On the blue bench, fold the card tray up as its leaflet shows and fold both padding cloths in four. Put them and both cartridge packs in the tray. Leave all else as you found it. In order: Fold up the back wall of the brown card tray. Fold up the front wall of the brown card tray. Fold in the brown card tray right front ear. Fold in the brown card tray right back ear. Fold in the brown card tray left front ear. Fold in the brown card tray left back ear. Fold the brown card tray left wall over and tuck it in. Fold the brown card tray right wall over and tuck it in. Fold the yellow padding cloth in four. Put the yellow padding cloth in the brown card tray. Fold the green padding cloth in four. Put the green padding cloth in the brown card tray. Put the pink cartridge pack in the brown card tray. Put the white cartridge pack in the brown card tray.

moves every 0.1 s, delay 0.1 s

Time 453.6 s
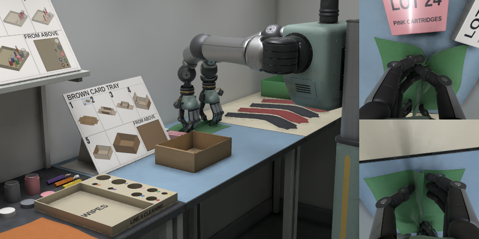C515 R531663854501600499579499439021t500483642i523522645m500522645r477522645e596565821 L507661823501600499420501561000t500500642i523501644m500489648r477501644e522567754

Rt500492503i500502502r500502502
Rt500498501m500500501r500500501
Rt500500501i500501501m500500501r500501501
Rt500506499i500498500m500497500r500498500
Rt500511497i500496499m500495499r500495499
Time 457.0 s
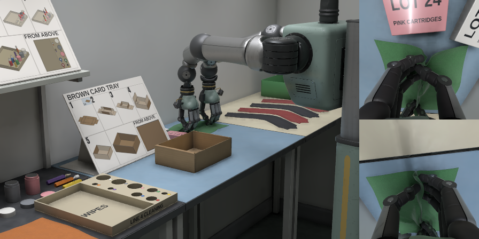C515 R531662854501600500579499439000t500494642i523507645m500512646r477507645e596565821 L507661823501600499420501561000t500500642i523501644m500489648r477501644e522567754

Rt500505498
Rt500504499m500494498
Rt500502500i500501501m500495499r500501501 Lt500491495i500502499m500513494r500502499
Rt500501500i500502501 L501501499t500482488i500507496m500519491r500507496
Rm500496499 L501502499500500501500t500476483i500511494m500523489r500511494
R502502499501500501500t500500501r500501500 L501502499e503499503
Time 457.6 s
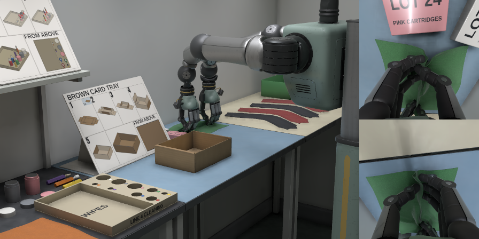C515 R531662854501600500579499439000t500493643i523508645m500511647r477507646e596565821 L507661823501600499420501560000t500498640i523504642m500488648r477504642e522567754

Rt500499500r500501500 L501503499501501501500t500480485m500523489r500505497e501498500
Rt500498501i500502501m500498500r500502501 Lt500489491i500497501m500519491r500497501e501501500
Rt500496501m500499500r500503501 L501504498500500500500t500505501i500486506m500510496r500487506
Rt500495501i500503501m500501500r500503501 Lt500516506i500480508m500504498r500480508
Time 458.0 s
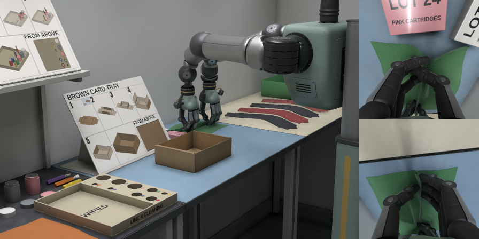C515 R531662854500600500579500439001t500491644i523509646m500510646r477508646e597565822 L507661823500600500421500561000t500495639i523509639m500487648r477509639e521566754

Rt500495501r500503501 Lt500516505i500483506m500503499r500483506
Rt500495501i500503501m500502501r500504501 Lt500511504
R502501499m500502501 L500502499t500507501m500501500
Rt500496501i500503501r500504501 Lt500508501i500495502
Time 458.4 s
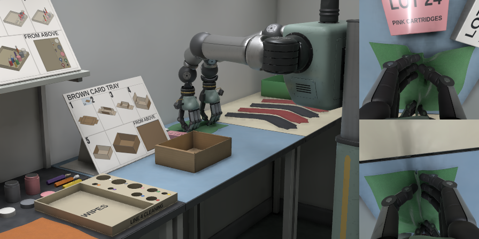C515 R531662854500600500579501439005t500488644i523510646m500511646r477510646e597565822 L507662823500600500421500561000t500507643i523493645m500491646r477491646e522566754

Rt500495501i500504501m500503501r500505501 Lt500508502i500495502m500498501r500497501
Rt500495501i500505501m500504501r500506501 Lt500510502i500493502m500496501r500495501
Rt500495501i500505501m500505501 Lt500510502i500492502m500495501r500495501
Rt500494500i500506501m500506500r500506500 Lt500511502i500491502m500493501r500493501
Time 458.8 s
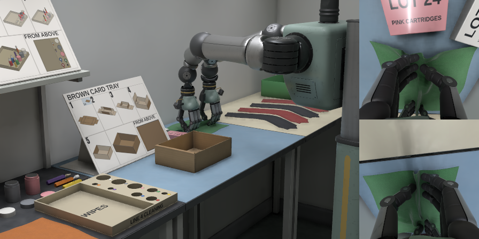C515 R531662854500600500579501439011t500484645i523513646m500513647r477514647e597564822 L507662823500600500421500561004t500512644i523490646m500490646r477489646e522566754

Rt500495500 Lt500509502i500491502m500493501r500493501
Rt500494500i500507500m500506500r500506500 Lt500509501i500490502m500492501r500492501
Rt500495501i500508501m500506501r500506501 Lt500509501i500489501m500492500r500492501
Rt500495501i500508501m500506501r500506501 Lt500509501i500489501m500493500r500493501
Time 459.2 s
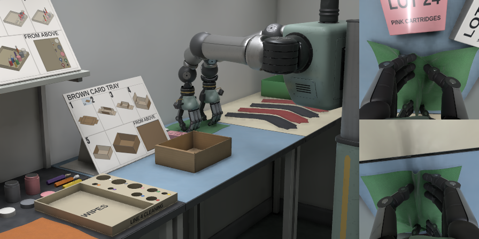C515 R531662854500600501579501439021t500480645i523517646m500518646r477518646e597564822 L507661823500600500421500561018t500519645i523485646m500484647r477484646e522566754

Rt500494500i500508501m500507500r500507501 Lt500509501i500489501m500492500r500492501
Li500491501
Rt500494499i500507500m500506500r500506500 Lt500507501i500491501m500495501r500492501
Rt500499500m500503500 Lt500504500i500495500m500498500r500497500
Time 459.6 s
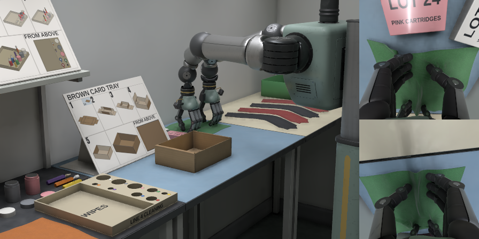C515 R531662854500600500579501439032t500474645i523523646m500524646r477523647e597564822 L507661823500600500421500561031t500525645i523477646m500476646r477479646e522566754

Rt500504499i500500501m500499500r500499500 Lt500495499i500502500m500503500r500503500
Rt500511497i500494499m500494499r500494499 Lt500487496i500508498m500507498r500508498
Rt500519494i500489498m500490498r500489498 Lt500479493i500512497m500511497r500511497
Rt500522492i500487497m500488497r500487497 Lt500481493i500511497m500510497r500510497
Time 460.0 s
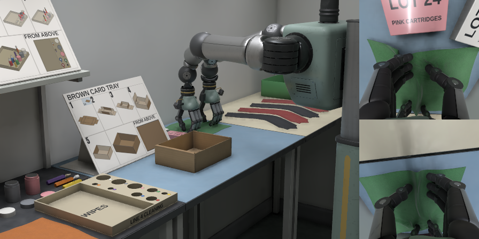C515 R531662854500600500579500439026t500479643i523522646m500523646r477522646e597564822 L507662823500600500421500561022t500519643i523480645m500480646r477483645e522566754

R501501499t500515494i500491498m500492498r500492498 Lt500488496i500507499
Rt500503499i500498500m500498500r500499500 Lt500499500i500500501m500501500r500500501
Rt500489505i500507502m500506502r500507502 Lt500511504i500493502m500494502r500492502
Rt500481507i500511503m500510503r500511503 Lt500518506i500489503m500491503r500488503
